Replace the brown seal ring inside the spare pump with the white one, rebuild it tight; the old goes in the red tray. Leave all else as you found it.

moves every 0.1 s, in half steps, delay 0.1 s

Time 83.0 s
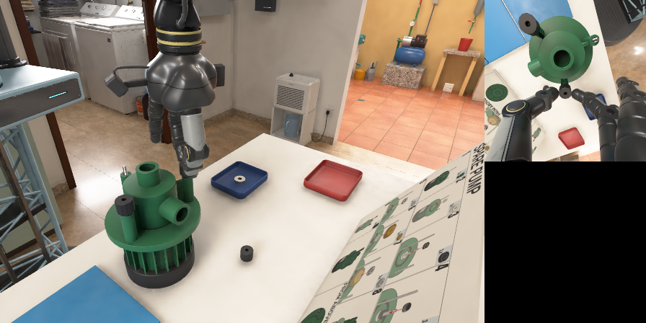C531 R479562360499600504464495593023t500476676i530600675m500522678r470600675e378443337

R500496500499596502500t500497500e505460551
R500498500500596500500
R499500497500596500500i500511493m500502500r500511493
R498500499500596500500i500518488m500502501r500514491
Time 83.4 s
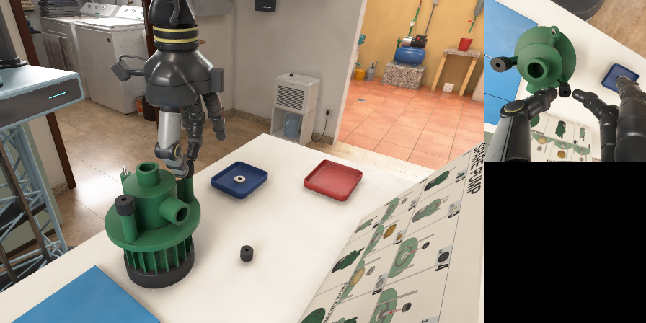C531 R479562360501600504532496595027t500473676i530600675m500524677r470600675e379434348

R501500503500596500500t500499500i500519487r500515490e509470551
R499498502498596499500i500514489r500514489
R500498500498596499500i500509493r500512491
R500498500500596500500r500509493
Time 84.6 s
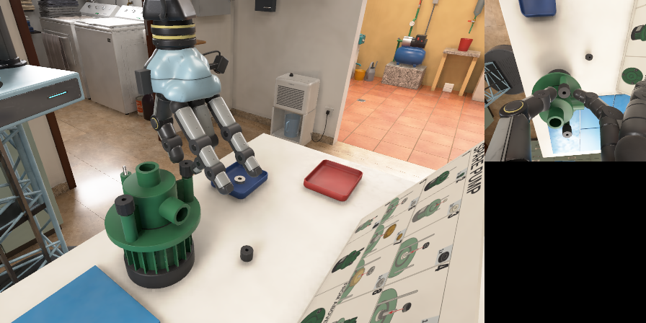C531 R479561360503600497568496427030t500472676i530623658m500525678r470623659e388421378

R498500499491580496500
R499500502488578497500
R501500503492580498500
R502500501494582499500i500503497
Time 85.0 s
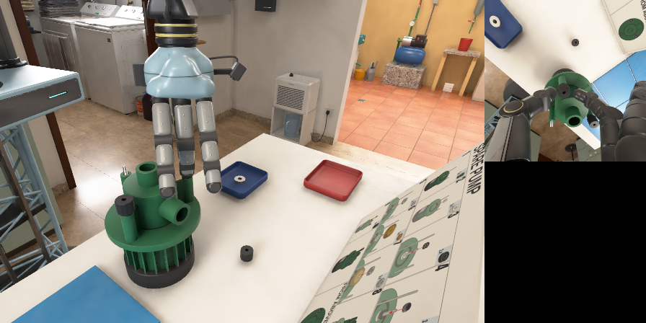C531 R479562360502599490515490402030t500472676i530623659m500525678r470623659e391419387

R503500499496588500500
R502500501497592501500e526510514
R502500501499596502500
R499500497499596502500
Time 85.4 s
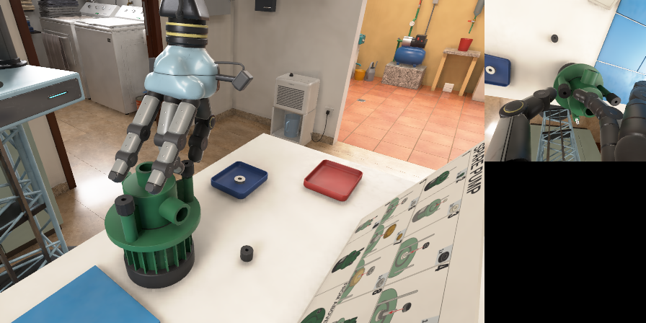C531 R479561360495599489452488413030t500472676i530622659m500525678r470623659e396420392

R500500500500596500500
R502500501500596500500
R499504497501596498500
R499508497501592494500
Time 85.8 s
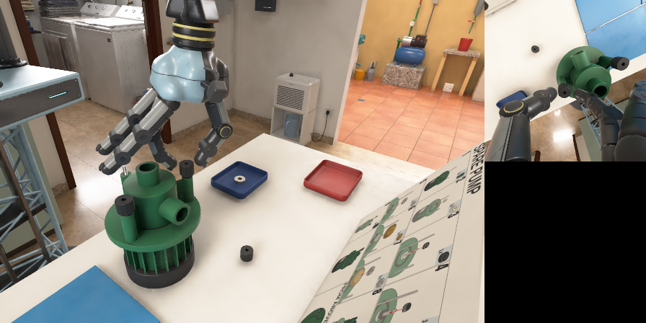C531 R479562360489599496407488465030t500472676i530622659m500525678r470623659e401422395

R498506499501564494500
hold
R501500498500504500500
hold
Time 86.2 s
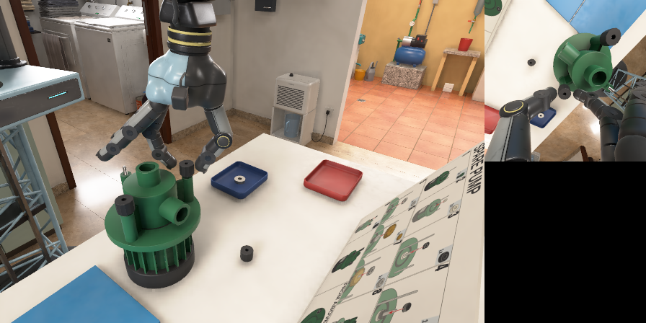C531 R479563360491600500400491501030t500472676i530622659m500525678r470623659e402422397

hold
Rt500501500i500502498m500499500r500502498
Rt500505500m500495500
hold
Rt500505500m500495500
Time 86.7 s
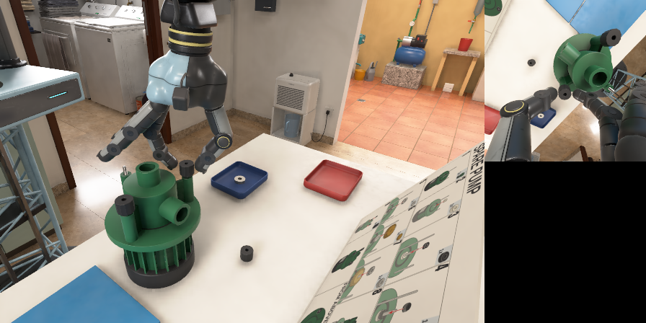C531 R479563360491600500400491501026t500474676i530622660m500523678r470622659e402423397

Rt500501500m500499500
Rt500505498i500502498m500493497r500502498
Rt500510496i500499501m500485494r500498501
Rt500515494i500495504m500478491r500494505
R500500500500498500500i500492506r500492506e496498494
